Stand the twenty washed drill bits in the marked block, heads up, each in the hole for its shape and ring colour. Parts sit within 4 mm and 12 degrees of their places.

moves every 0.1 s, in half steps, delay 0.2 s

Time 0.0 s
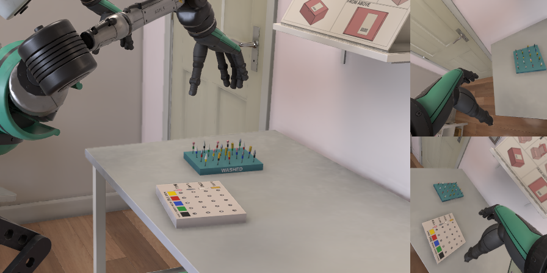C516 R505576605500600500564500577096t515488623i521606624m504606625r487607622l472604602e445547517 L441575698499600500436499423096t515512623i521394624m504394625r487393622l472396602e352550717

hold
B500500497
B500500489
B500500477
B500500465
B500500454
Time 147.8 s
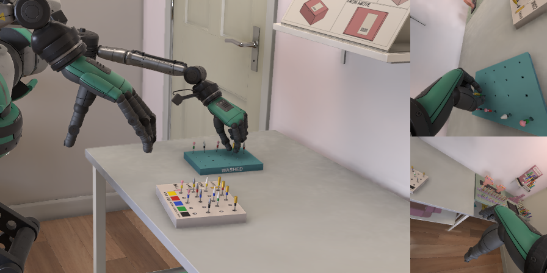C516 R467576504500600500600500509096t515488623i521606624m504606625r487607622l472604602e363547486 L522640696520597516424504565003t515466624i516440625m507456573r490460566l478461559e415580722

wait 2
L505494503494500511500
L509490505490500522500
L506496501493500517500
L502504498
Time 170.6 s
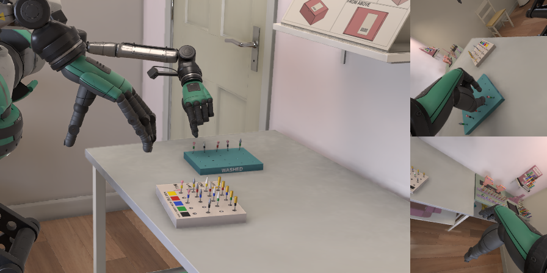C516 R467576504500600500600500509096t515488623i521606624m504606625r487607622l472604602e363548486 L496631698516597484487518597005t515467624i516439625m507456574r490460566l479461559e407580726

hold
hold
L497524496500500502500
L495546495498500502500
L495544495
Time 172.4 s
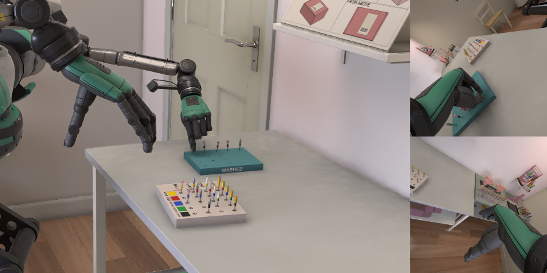C516 R467576504500600500600500509096t515488623i521606624m504606625r487607622l472604602e363548486 L495640697515598484487518597000t515461625i516444626m507456574r490460566l479461559e408582725

Li500501499l500500499
Lm500500498
Li500501500
hold
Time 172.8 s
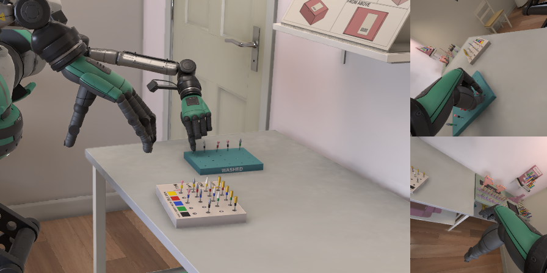C516 R467576504500600500600500509096t515488623i521606624m504606625r487607622l472604602e363548486 L495640697514598484487518597000t515462624i516445626m507457573r490460565l479461558e408582725

hold
L497494496511500494500
L497488492518500489500
L497476494515500491500
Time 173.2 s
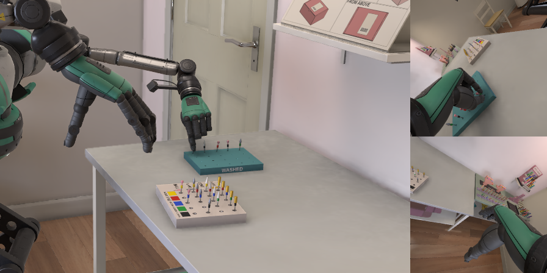C516 R467576504500600500600500509096t515488623i521606624m504606625r487607622l472604602e363548486 L495640697516598486487516598000t515462624i516444626m507456572r490460565l479461558e407582726

L497464494e486482502
L499444482502494500500
L499434460500488500500
L499450427500482500500
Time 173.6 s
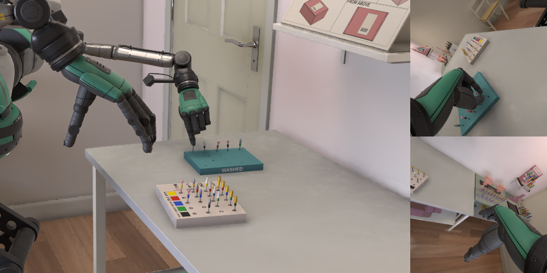C516 R467575504500600500600500509096t515488623i521606624m504606625r487607622l472604602e362547486 L495632695520598493486510599000t515462624i516444626m507456572r490460565l479461558e403578727

L503470400500476500500
L502488386500472500500t501499500
L502496384500470500500
L502498382500466500500e521488494
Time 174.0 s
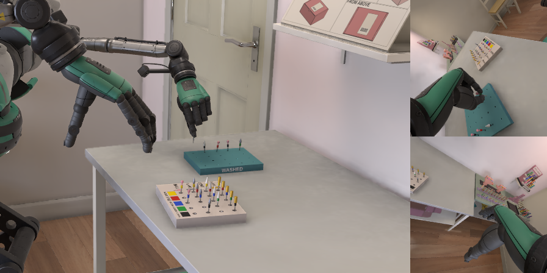C516 R467576504500600500600500509096t515488623i521606624m504606625r487607622l472604602e362547486 L495625677520598497470509595000t515462624i516444626m507456572r490460565l479461558e403577727

L502498382500464500500e536484488
L502498384498464500500e548484481
L502498384498462498500
L502500382500462500500t500499500
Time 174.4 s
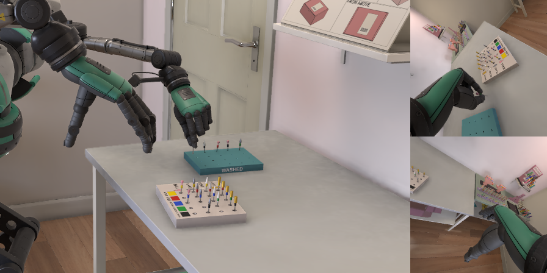C516 R467576504500600500600500509096t515488623i521606624m504606625r487607622l472604602e363547486 L496625653520598503448508585000t515462624i516444626m507456572r490460565l479461558e410574724

L502498382500462500500
L502498384500464500500
L502498384500464498500e592488421
L502502384500466498500e590488409
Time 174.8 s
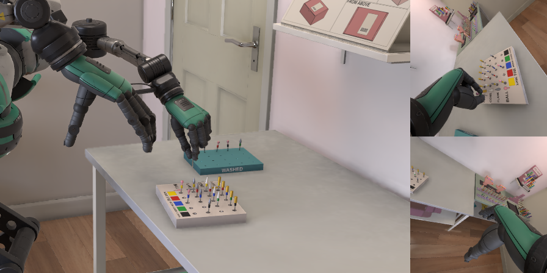C516 R467576504500600500600500509096t515488623i521606624m504606625r487607622l472604602e363547486 L496625629518598509428507569000t515462624i516445626m507456572r490460565l479461558e427572714

L502506386500470500500e584494398
L501524400500476500500e568508403
L502538420500480500500e549516420
L500544453498488500500e527520448
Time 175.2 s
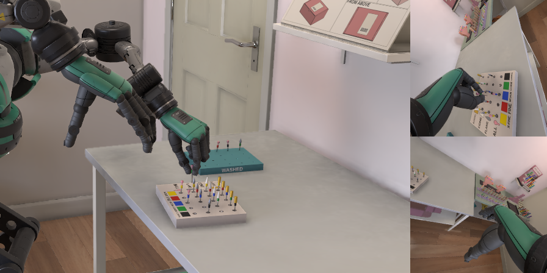C516 R467576504500600500600500509096t515488623i521606624m504606625r487607622l472604602e363547486 L497627606516598513415507552000t515462624i516444626m507456572r490460565l479461558e444571694

L501536482498494498500
L500520498500498498500
hold
L500500500t499498499
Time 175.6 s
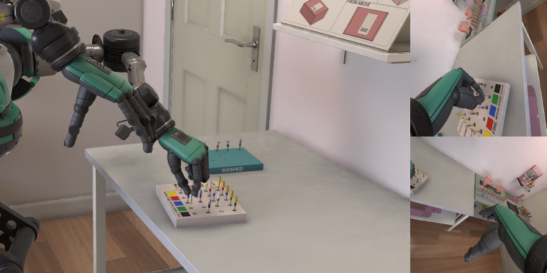C516 R467576504500600500600500509096t515488623i521606624m504606625r487607622l472604602e362547486 L497634600516598514412508547000t515462624i516444626m507456572r490460565l479461558e448574687

hold
hold
Lt500499500i500502500
Lt501499500
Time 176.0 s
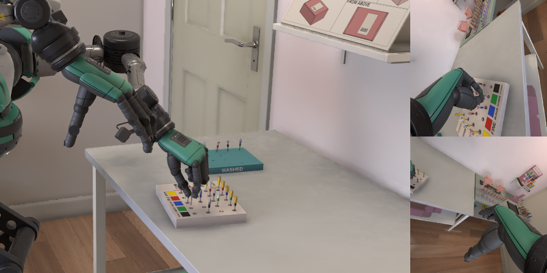C516 R467576504500600500600500509096t515488623i521606624m504606625r487607622l472604602e362547486 L497635600516598514412508547000t514462624i516444626m507456572r490460565l479461558e448575687

hold
L498500500
L498504502499500494500
L496510503496500490500
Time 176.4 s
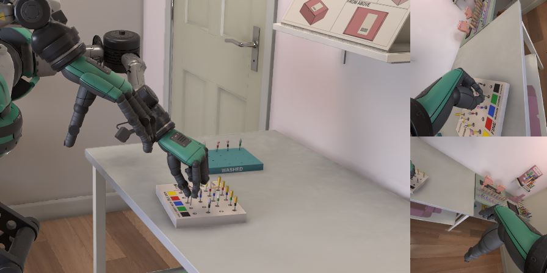C516 R467576504500600500600500509096t515488623i521606624m504606625r487607622l472604602e362547486 L497635600516598514412508547000t515462624i516445626m507456572r490460565l479461558e448575687

L496512503497500492500
L498512500
L500514500
L500516500
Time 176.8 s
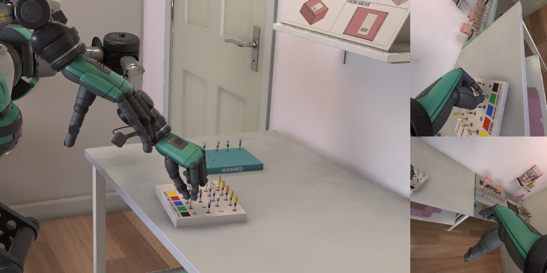C516 R467576504500600500600500509096t515488623i521606624m504606625r487607622l472604602e362547486 L497637600520597512412513547000t515462624i516445626m507456572r490460565l479461558e448577688

L500512500
hold
hold
hold
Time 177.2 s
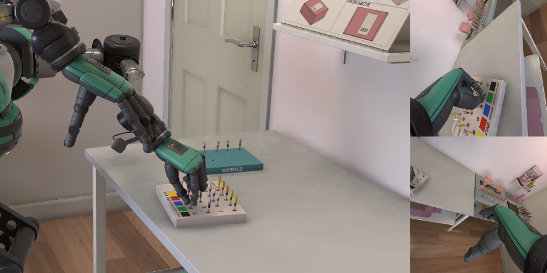C516 R467576504500600500600500509096t515488623i521606624m504606625r487607622l472604602e362547486 L497639600520597512412512547000t515462624i516445626m507456572r490460565l479461558e448578688

Lt500499500i500501500
Lt500499500i500501500
Lt500501500i500499500
Lt500502500i500498500
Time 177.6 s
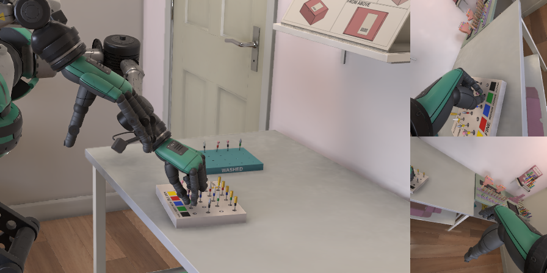C516 R467576504500600500600500509096t515488623i521606624m504606625r487607622l472604602e362547486 L497639600520597512412512547000t515462624i516445626m507456572r490460565l479461558e448578688

Lt500503500i500497500
Lt500504500i499496500
Lt500504500i499495499m500500501r500500501l500500501
Lm500500502
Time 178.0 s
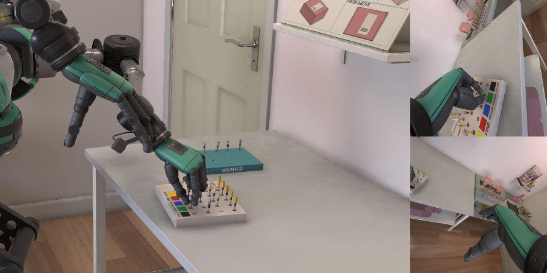C516 R467576504500600500600500509096t515488623i521606624m504606625r487607622l472604602e362547486 L497639600520597512412512547001t515465624i516442626m507456572r490460565l479461558e448578688

hold
Li500499500
L500490500
L500472500
L500454514
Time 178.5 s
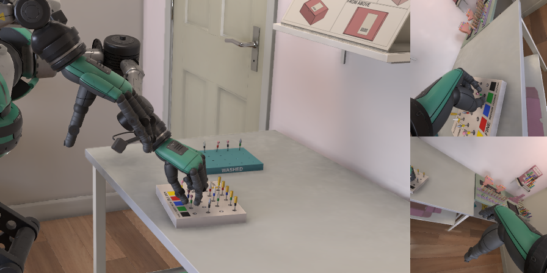C516 R467576504500600500600500509096t515488623i521606624m504606625r487607622l472604602e362547486 L497639600520597512412512547005t515468624i515439625m507456574r490460566l478461559e448578688

L500442536e482466534
L503450564e467468557
L506472590500502500500e451482578
L507492608500504500500e438498586
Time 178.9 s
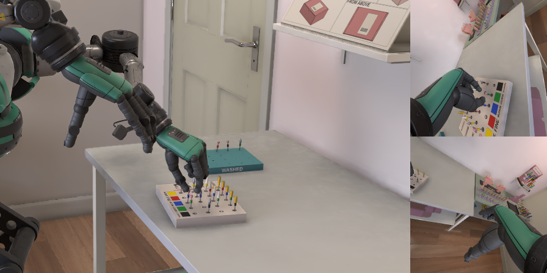C516 R467576504500600500600500509096t515488623i521606624m504606625r487607622l472604602e362547486 L497629605521597512413513547005t515468624i516439625m507456574r490460566l478461559e444572695

L508498614502504500500e429502583
L506498615502504502500e424502576
L506500613500504502500e421502569
L506502613500504500500e421506559
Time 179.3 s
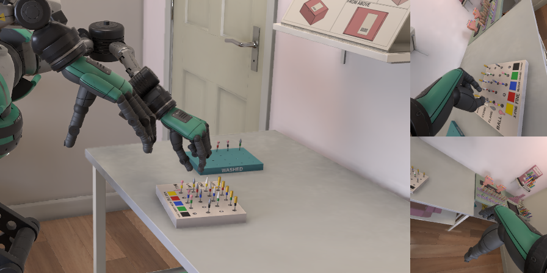C516 R467576504500600500600500509096t515488623i521606624m504606625r487607622l472604602e362547486 L498627627521597512414513549005t515468624i516439625m507456574r490460566l478461559e430572712

L508500612500506500500e418506553
L508498612e420506544
L506500615500504500500e423506536
L506500615502504500500
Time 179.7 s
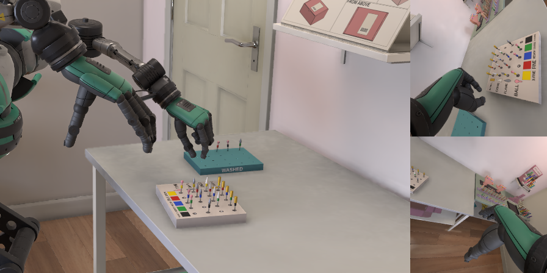C516 R467576504500600500600500509096t515488623i521606624m504606625r487607622l472604602e363547486 L499627650521597511416513552005t515468624i516439625m507456574r490460566l478461559e413573723

L508500612502504500500
L508500612502504502500
L508500612500504502500
L507502608500504500500
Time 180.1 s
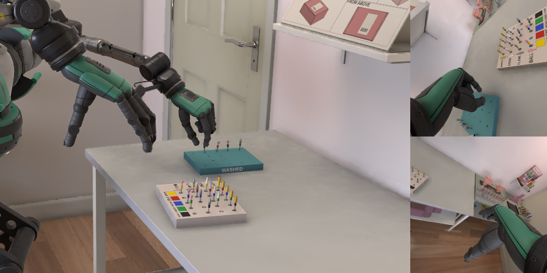C516 R467576504500600500600500509096t515488623i521606624m504606625r487607622l472604602e362547486 L501628674522597511417512554005t515468624i516439625m507456574r490460566l478461559e399575728

L505508599
L503514577502502500500
L502522546
L501518520
